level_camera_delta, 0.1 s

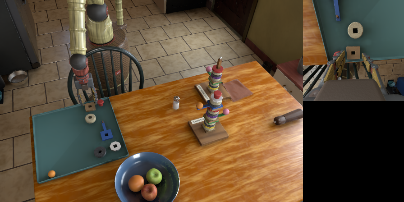R -338 1065 992, 0 100 1, -95 0 -31, 61. Base. Camera 1130, 1 73 68, 100 -1 0

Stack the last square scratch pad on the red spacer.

R498512500 B500500500
